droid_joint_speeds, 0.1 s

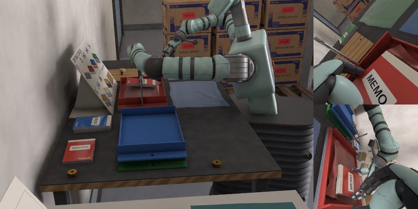R joints 86 98 -62 131 111 -34 -12, 489 -176 971, 40 15 -90, 29 92 28, 30, tips 12 18 104, 18 61 105, 3 61 105. L joints 101 38 -74 78 115 -61 3, 597 -42 876, 1 0 -100, -31 95 0, 81, tips 13 15 101, 18 -93 103, 4 -92 105. Torso joints 139. Base. Camera 39 1508 1444, 27 -88 -39, -96 -28 -3

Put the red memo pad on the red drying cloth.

[0.00, 0.00, 0.00, 0.00, 0.00, 0.00, 0.00, 0.63, 0.000, 0.000, 0.000, 0.000, 0.000, 0.000, 0.000, 0.000, 0.000, 0.49, 0.08, -0.82, 0.02, 0.54, 0.60, -0.37, 0.00, 0.000, 0.000, 0.000, 0.000, 0.000, 0.000, 0.000, 0.000, 0.000, 0.000, 0.000, 0.000, 0.00]
